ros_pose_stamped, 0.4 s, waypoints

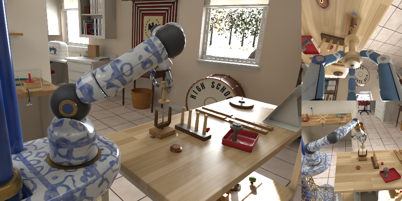R 611 106 273, 33 8 -94, 30 94 18, 46, tips 0 -30 147, 28 16 146, -27 16 146. Base. Camera -257 -593 518, 71 64 -29, 68 -73 4
pose: {position: {x: 0.6111, y: 0.1060, z: 0.2729}, orientation: {x: 0.166, y: 0.971, z: 0.066, w: 0.160}}
gripper: {position: 0.0462}
thumb: {thumb_x: 0.0000, thumb_y: -0.0299, thumb_z: 0.1465}
index: {index_x: 0.0276, index_y: 0.0157, index_z: 0.1462}
middle: {middle_x: -0.0271, middle_y: 0.0163, middle_z: 0.1464}
base: {forward: 0.0000, left: 0.0000, turn_left: 0.000}

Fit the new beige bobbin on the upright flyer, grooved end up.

pose: {position: {x: 0.6121, y: 0.1061, z: 0.2112}, orientation: {x: 0.166, y: 0.971, z: 0.067, w: 0.160}}
gripper: {position: 0.0315}
thumb: {thumb_x: 0.0000, thumb_y: -0.0173, thumb_z: 0.1426}
index: {index_x: 0.0109, index_y: 0.0069, index_z: 0.1400}
middle: {middle_x: -0.0097, middle_y: 0.0080, middle_z: 0.1401}
base: {forward: -0.0001, left: -0.0001, turn_left: 0.000}
